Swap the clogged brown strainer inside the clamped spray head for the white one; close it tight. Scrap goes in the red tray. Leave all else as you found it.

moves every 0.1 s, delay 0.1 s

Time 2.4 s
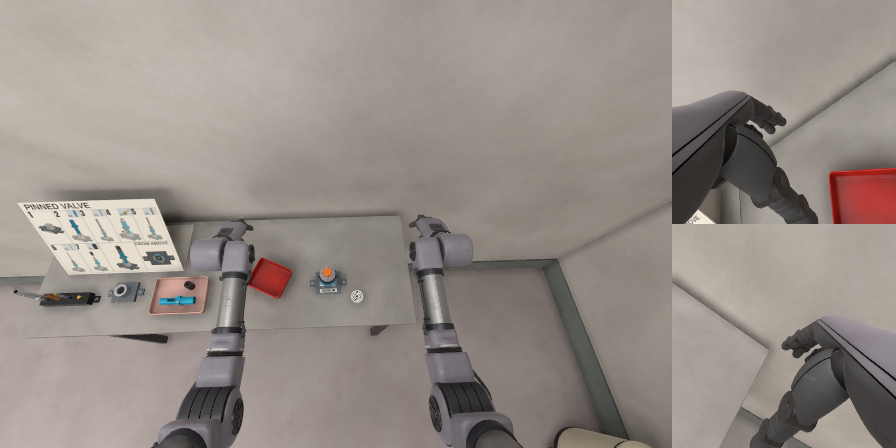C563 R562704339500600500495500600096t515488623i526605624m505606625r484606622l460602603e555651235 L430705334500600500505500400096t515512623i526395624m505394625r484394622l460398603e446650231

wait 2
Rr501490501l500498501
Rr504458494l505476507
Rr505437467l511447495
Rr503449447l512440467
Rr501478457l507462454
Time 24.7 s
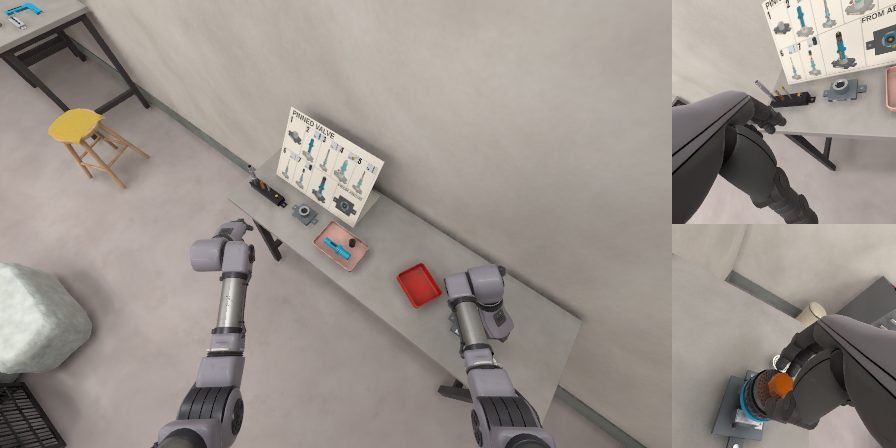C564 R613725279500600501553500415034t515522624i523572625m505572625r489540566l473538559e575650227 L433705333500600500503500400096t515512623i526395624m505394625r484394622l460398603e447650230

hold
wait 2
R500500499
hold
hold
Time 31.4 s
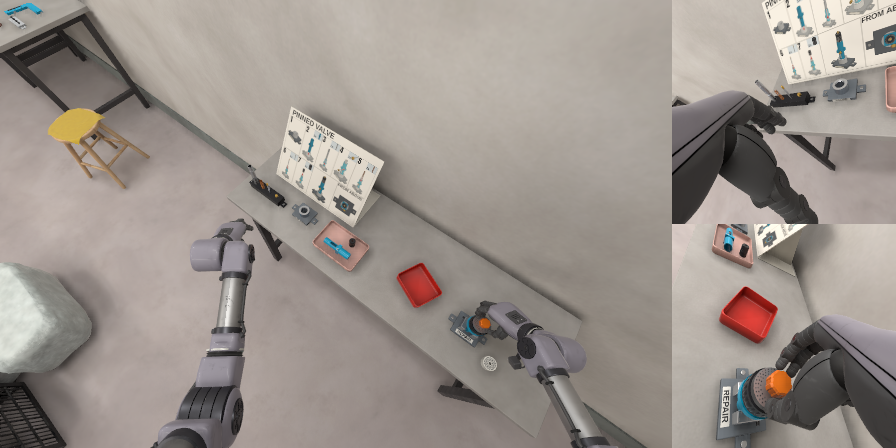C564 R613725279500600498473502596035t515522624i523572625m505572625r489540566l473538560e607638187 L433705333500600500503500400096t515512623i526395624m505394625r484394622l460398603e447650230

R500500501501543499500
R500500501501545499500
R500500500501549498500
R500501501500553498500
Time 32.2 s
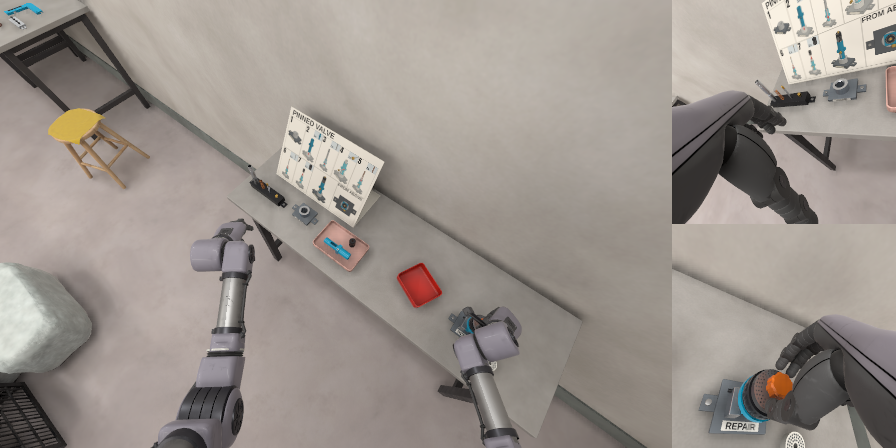C564 R613725279499600501591501542035t515522624i523572625m505572625r489540566l473538560e578651191 L432705333500600500503500400096t515512623i526395624m505394625r484394622l460398603e447650230

R501500501499558499500
R501500500498559499500
R501499500498558499500
R501499499498557499500
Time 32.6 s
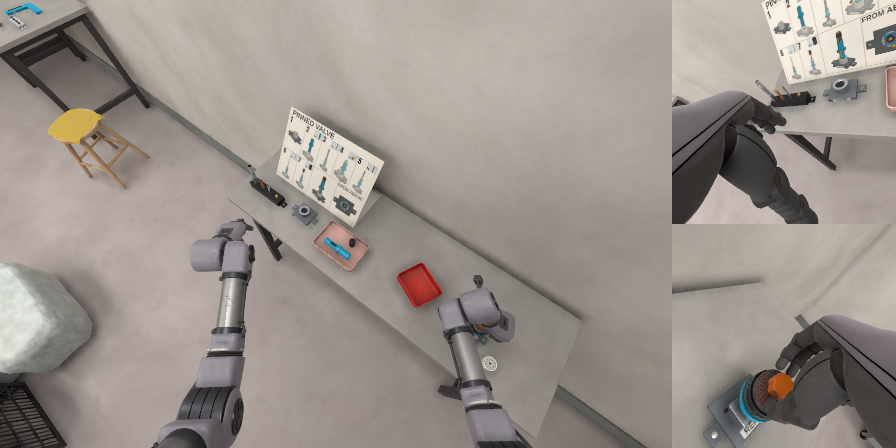C564 R613725279499600501592501462035t515522624i523572625m505572625r489540566l473538560e572653211 L432705333500600500503500400096t515512623i526395624m505394625r484394622l460398603e447650230

R501499499498547500500
R501498499498527500500
hold
hold
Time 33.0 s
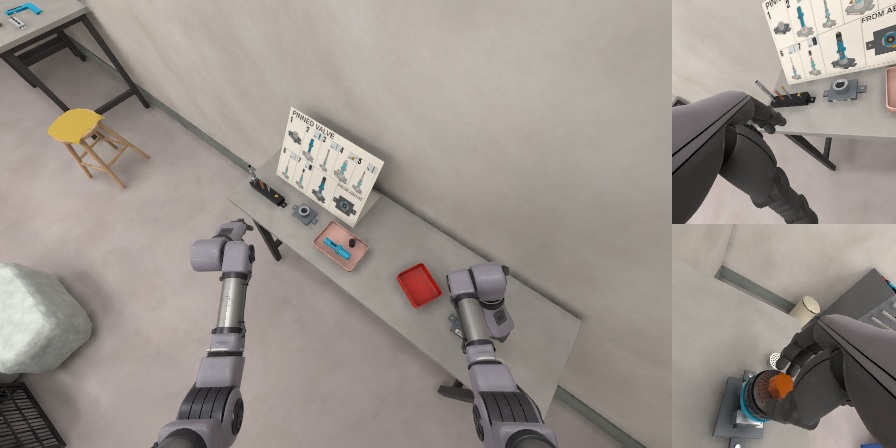C564 R613725279500600500552500415035t515522624i523572625m505572625r489540566l473538560e575650228 L433705333500600500503500400096t515512623i526395624m505394625r484394622l460398603e447650230

hold
R500500500500499500500t500503500i500499500m500497500
R500500500t500506500i500495500m500495500
R500500500500499500500t500509500i499492500m500495500
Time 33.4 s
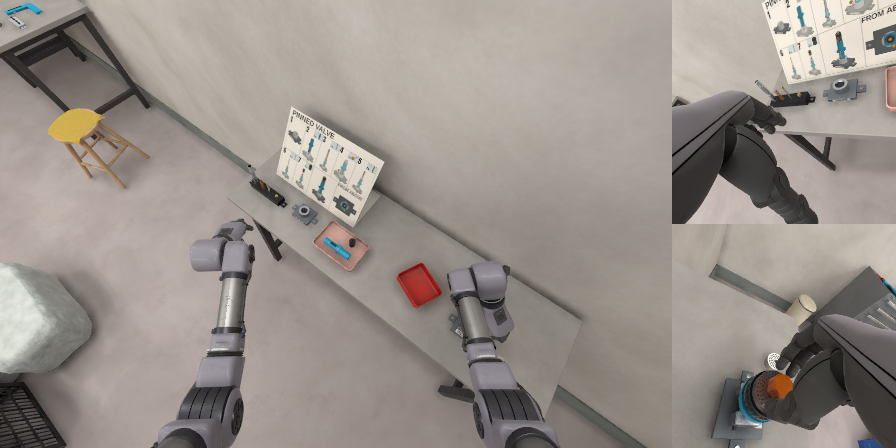C564 R613725279500600500552500414032t515523624i523571625m505570625r489540566l473538560e575650228 L433705333500600500503500400096t515512623i526395624m505394625r484394622l460398603e447650230

Rt500499500i499492500m500495500
Ri500497501m500495500
R500500499500499500500t501505499i500501500m500498499
R500500500500493500500t502518496i500496498m500496498r500500498l500500498
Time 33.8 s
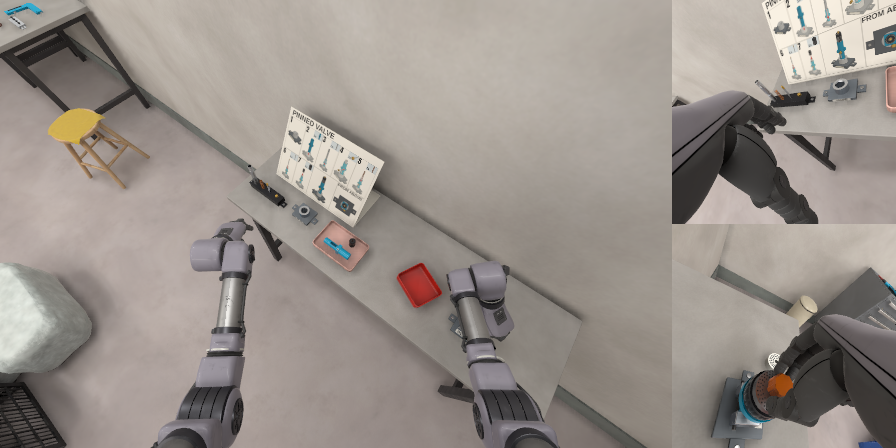C564 R613725279500600500552500415026t515523624i522564626m505565626r489540566l473538560e575650228 L433705333500600500503500400096t515512623i526395624m505394625r484394622l460398603e447650230

R500500501500484500500t502523494i499493497m500494497r500500497
R500500500500468500500t501513497i500496499m500496498l500500497
R500500500500452500500t501514497i500495499m500494498r500500497
R500500500500443500500t501516495i500494498m500492497r500500497l500500498
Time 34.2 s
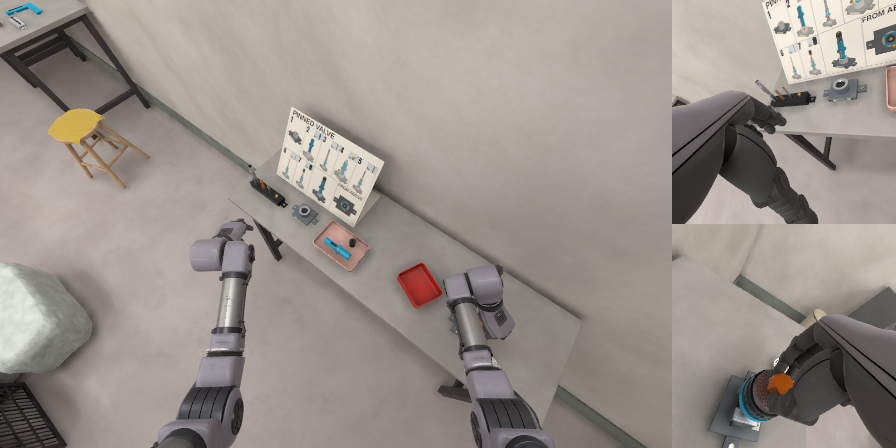C564 R613725279500600500577500436023t515528624i522565625m505566625r489540563l473538557e572652218 L432705333500600500503500400096t515512623i526395624m505394625r484394622l460398603e447650230

R500500500501442500500t501519495i499492498m500491497l500500498
R500500499501442500500t501521493i499491497m500491496r500500497l500500498
R501500499501441499500t501524492i499490497m500490496l500500498
R501500499501442499500t502525492i499489497m500489496r500501497l500501498
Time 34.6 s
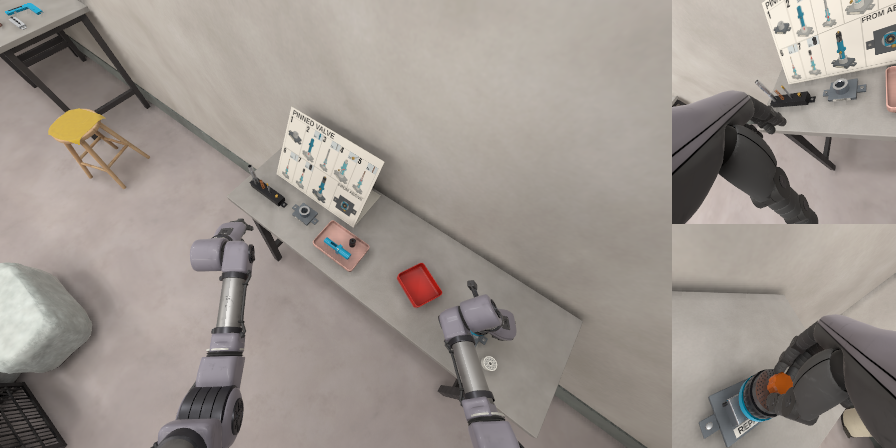C564 R613725279499600499599501513022t515528624i522564625m505565625r489540559l473538555e575653196 L432705333500600500503500400096t515512623i526395624m505394625r484394622l460398603e447650230

R501499499501442500500t502525491i499490497m500490496l500501498
R501499499500441501500r500501498l500501498
R501500499500442500500
R501499499501447500500
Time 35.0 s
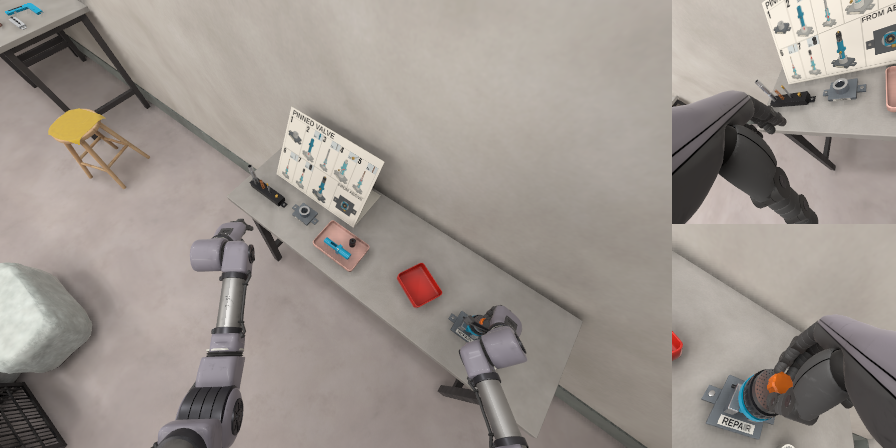C564 R612725279500600499558501582021t516528624i522565625m505565625r488541557l473539552e588647183 L432705333500600500503500400096t515512623i526395624m505394625r484394622l460398603e447650230

R501499499501453501500t500524492i499489497r500502499l500501499
R502500500501456501500
R502500500500457500500
R502500500500457500500
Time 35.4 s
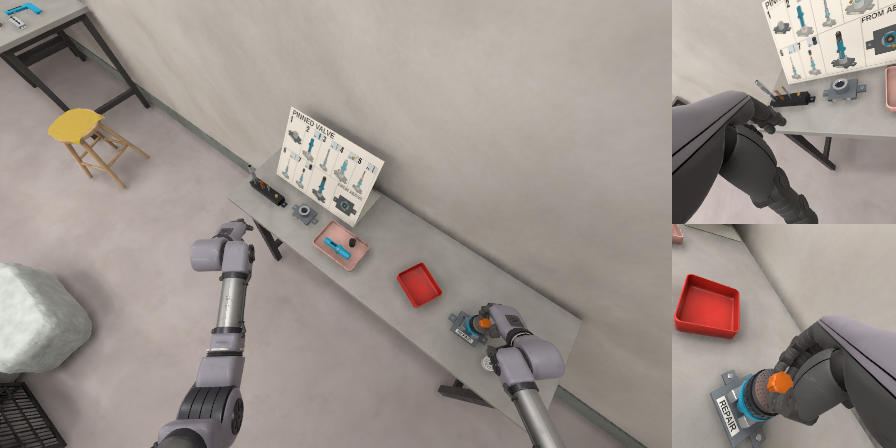C564 R612725279500600499502501600021t515529624i522565625m505565625r488543555l472540551e599641183 L432705333500600500503500400096t515512623i526395624m505394625r484394622l460398603e447650230

R502500500500455501500
R502500500500453501500
R502499500500450501500
R502499500500446501500
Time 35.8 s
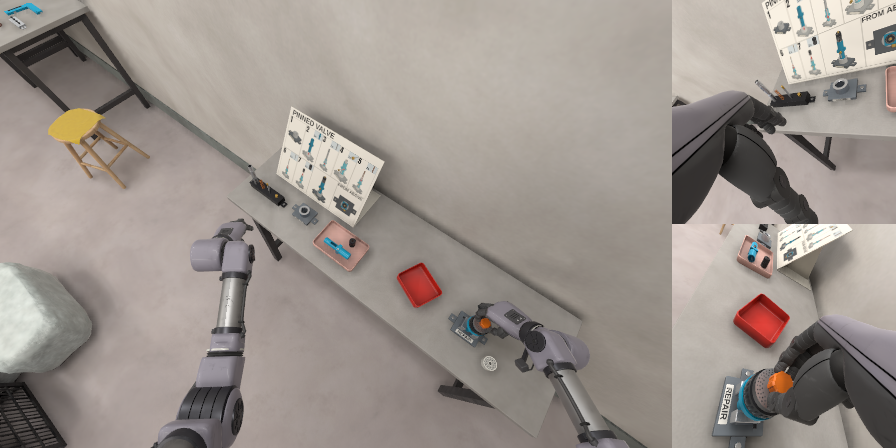C564 R612725278501600500436501577021t515529624i522565625m505565625r488543555l472540551e612635196 L433705333500600500503500400096t515512623i526395624m505394625r484394622l460398603e447650230

R502498501499444501500
R502498501499442500500
R501498501500442500500
R501498501499442500500
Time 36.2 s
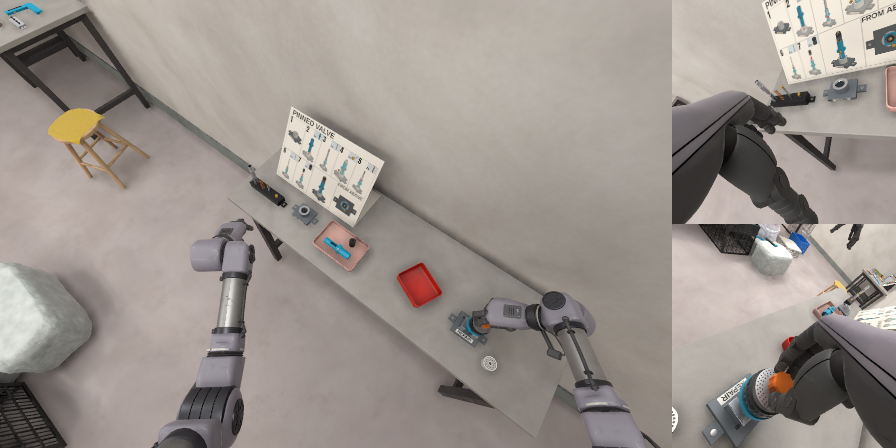C564 R613724278501600501400501507021t514529624i522565625m505566625r488543555l472540551e607638218 L432705333500600500503500400096t515512623i526395624m505394625r484394622l460398603e447650230

R501497501499442500500
R500497502499442500500t503522492i499488496m500487495l500501500
R500497501498448500500
R499498501498469499500
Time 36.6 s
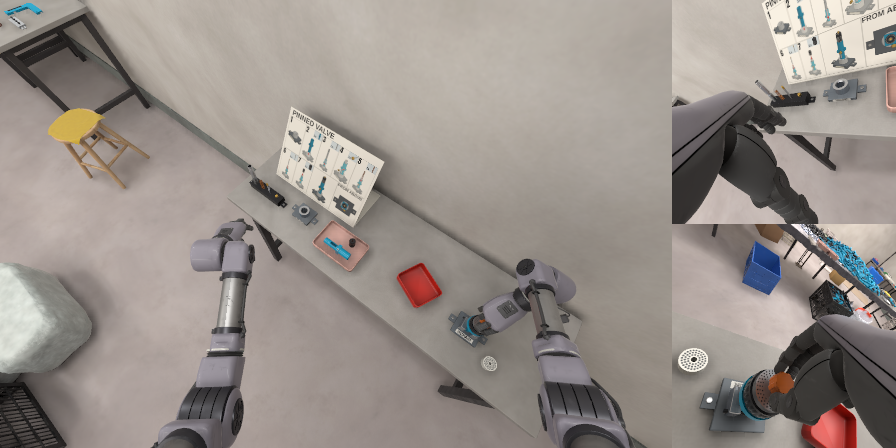C564 R613724278500600501420501439021t513529624i522565625m505566625r488543555l472540551e597640233 L433705333500600500503500400096t515512623i526395624m505394625r484394622l460398603e447650230

hold
Rm500488495
Rt503515496i499492498m500491497
hold
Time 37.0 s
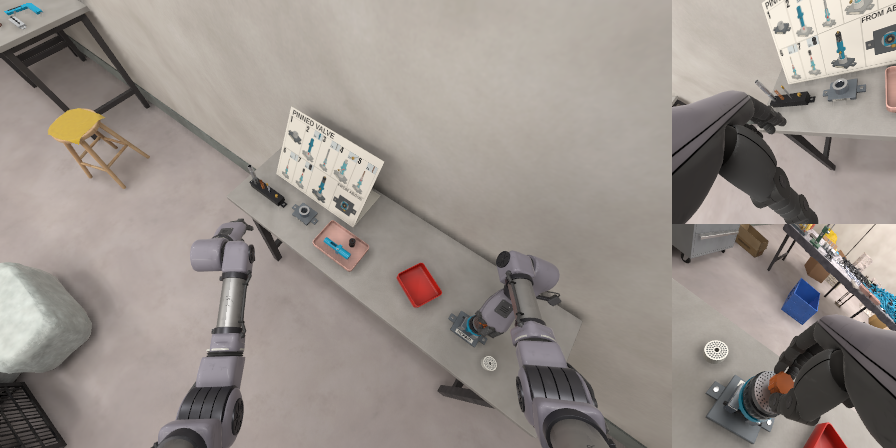C564 R613723278500600500440500420021t513529624i522565625m505566625r488543555l472541551e592641237 L433705333500600500503500400096t515512623i526395624m505394625r484394622l460398603e447650230

hold
R500494500500502500500
R499485500500504500500
R493482499500511500500
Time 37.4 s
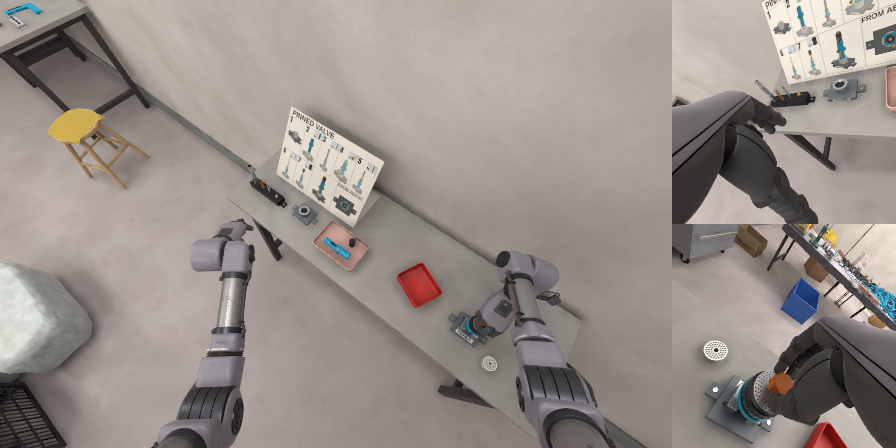C564 R613722278500600500439500421022t514528624i522565625m505566625r488543555l472541551e592641237 L432705333500600500503500400096t515512623i526395624m505394625r484394622l460398603e447650230

R484483498500518500500t502517495
R475494497500526501500t502520494i499491497m500490496
R469506496500534501500t502522493i499489497m500489496
R467516496500538501500t503524492i499488496m500488495
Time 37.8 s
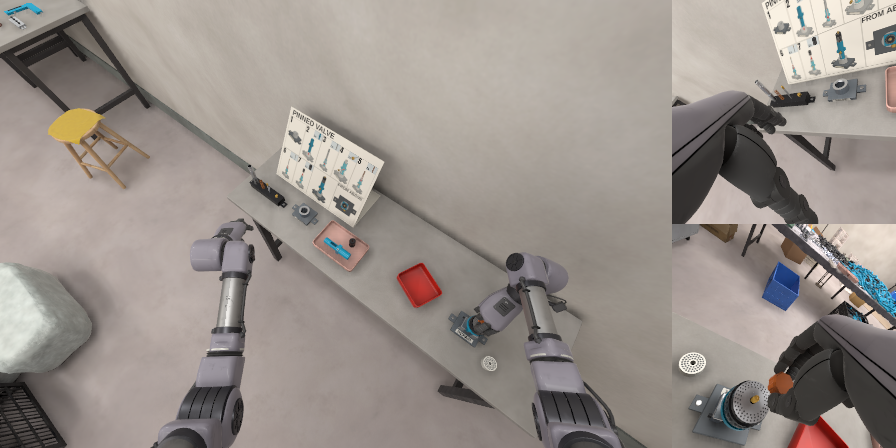C564 R606717278501600500418501442022t514528624i522565625m505566625r488543555l472541551e598643223 L433705333500600500503500400096t515512623i526395624m505394625r484394622l460398603e447650230

R470519497500539501500
R473520497501540501500
R476521497501540500500
R477523497501540500500
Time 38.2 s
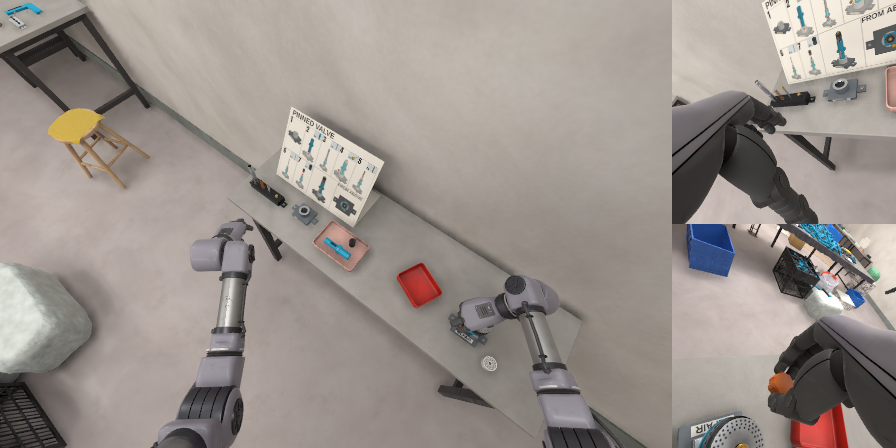C564 R595723277501600499401501486021t514529624i522565625m505565625r488543555l472541551e599644213 L433705333500600500503500400096t515512623i526395624m505394625r484394622l460398603e447650230

R478524499501539501500
R478526498501539501500
R478527498501539500500
R478531498501539499500
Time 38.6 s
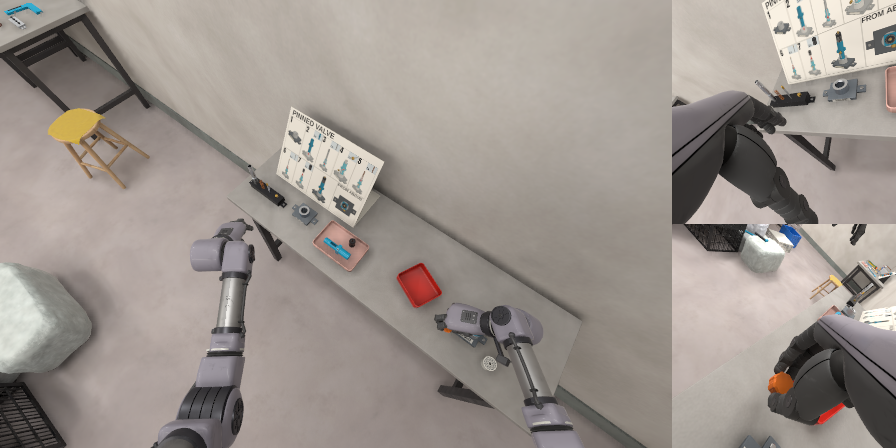C564 R586733276500600499409500541021t514529624i522565625m505565625r488543555l472541551e594647200 L433705333500600500503500400096t515512623i526395624m505394625r484394622l460398603e447650230

R479535498501538499500
R484536498501530500500
R491534499501519500500
R497527501501509499500
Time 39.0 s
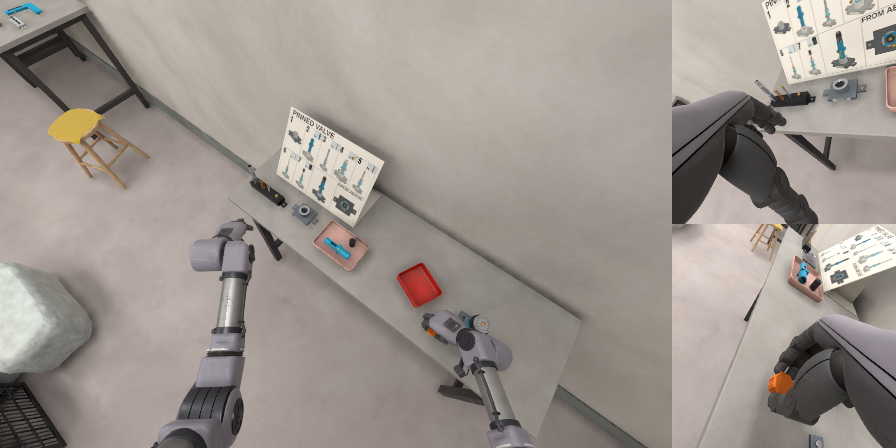C564 R577746275499600499440500580021t514529624i522565625m505565625r488543555l472541551e580651193 L432705333500600500503500400096t515512623i526395624m505394625r484394622l460398603e447650230

R499518500500503499500
R500510500t503523492i499489496
Rt503516495i499493498m500492497
Rt503517495
